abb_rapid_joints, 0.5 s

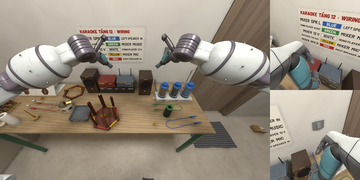R joints 85 57 -70 125 44 -83 117, 677 -171 433, 36 44 -82, 77 -64 0, 18, tips 24 31 133, 26 83 135, 8 55 92. L joints 77 55 -60 125 42 -86 113, 680 178 428, 36 -44 -82, -76 -64 1, 11, tips 25 -35 132, 26 -80 134, 9 -54 91. Torso joints 561. Base. Head 0 45. Camera 119 -1 744, 71 0 -71, 0 -100 0
T_ROB_R: MoveAbsJ [84.9,56.5,-69.6,125.2,43.7,-83.0,116.9], vmax, fine, tool0;
T_ROB_R: g_MoveTo 17.7;
T_ROB_R: Set_thumb [23.9,30.6,133.0];
T_ROB_R: Set_index [25.6,82.8,135.3];
T_ROB_R: Set_middle [8.4,54.6,92.4];
T_ROB_L: MoveAbsJ [76.6,55.1,-60.0,124.6,42.0,-85.9,112.8], vmax, fine, tool0;
T_ROB_L: g_MoveTo 11.4;
T_ROB_L: Set_thumb [24.6,-35.1,132.2];
T_ROB_L: Set_index [26.2,-79.7,133.8];
T_ROB_L: Set_middle [8.8,-54.3,91.1];
Set_torso [560.9];
Set_base [0.0,0.0,0.0];
Set_head [-0.1,44.9];

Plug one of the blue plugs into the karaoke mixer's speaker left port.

T_ROB_R: MoveAbsJ [84.8,56.8,-69.5,125.5,43.4,-83.1,117.1], vmax, fine, tool0;
T_ROB_R: g_MoveTo 14.8;
T_ROB_R: Set_thumb [24.3,33.6,133.5];
T_ROB_R: Set_index [26.0,82.5,135.2];
T_ROB_R: Set_middle [8.4,54.7,93.2];
T_ROB_L: MoveAbsJ [76.7,55.0,-60.0,124.8,42.0,-86.1,112.8], vmax, fine, tool0;
T_ROB_L: g_MoveTo 13.9;
T_ROB_L: Set_thumb [23.7,-33.8,133.2];
T_ROB_L: Set_index [25.2,-82.5,134.9];
T_ROB_L: Set_middle [8.5,-54.2,92.4];
Set_base [-1.8,-1.9,-0.5];
